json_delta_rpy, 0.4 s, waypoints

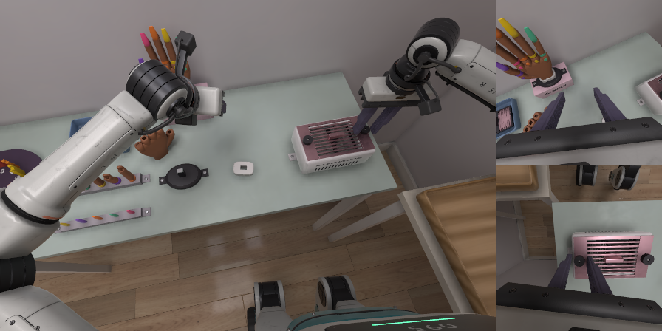R 547 -147 99, 0 0 -100, 5 100 0, 36. L 591 268 181, 55 -11 -83, -19 -98 0, 70. Camera 214 187 642, 42 -2 -91, -7 -100 -2

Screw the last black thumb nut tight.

{"right": {"position": {"x": 0.2, "y": 0.0, "z": 0.1}, "rotation": {"roll": 0.1, "pitch": 0.0, "yaw": -0.4}, "grip": 0.00}, "left": {"position": {"x": 0.1, "y": -0.2, "z": 0.0}}}
